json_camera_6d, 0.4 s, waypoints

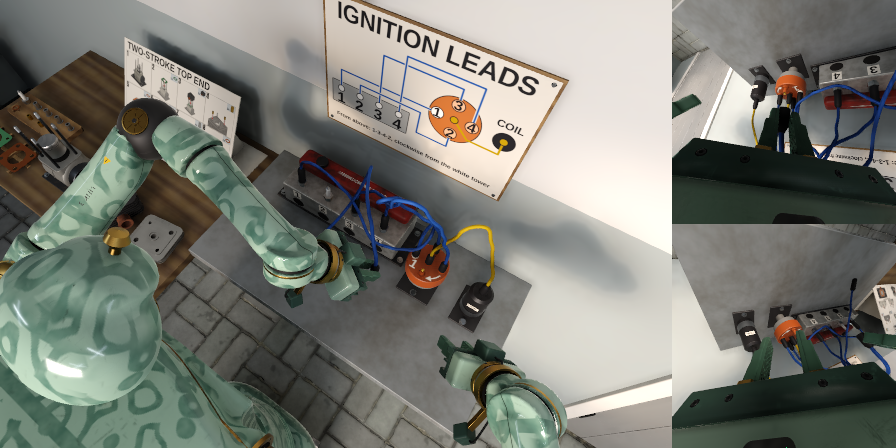R 207 213 728, -15 -14 98, -94 -28 -18, 34. L 63 85 769, 62 18 76, -35 -81 47, 15. Base. Camera 948, -1 -51 -86
{"right": {"position": [0.207, 0.213, 0.728], "rotation": [-0.299, 0.950, 0.089, -0.943, -0.279, -0.183], "gripper": 0.034}, "left": {"position": [0.063, 0.085, 0.769], "rotation": [-0.700, 0.559, 0.444, -0.348, -0.810, 0.472], "gripper": 0.015}, "base": [0.000, 0.000, 0.000]}

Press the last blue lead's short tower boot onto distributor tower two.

{"right": {"position": [0.207, 0.213, 0.728], "rotation": [-0.299, 0.950, 0.091, -0.943, -0.279, -0.184], "gripper": 0.034}, "left": {"position": [0.149, 0.083, 0.838], "rotation": [-0.679, 0.595, 0.430, -0.403, -0.792, 0.459], "gripper": 0.000}, "base": [0.000, 0.000, 0.000]}
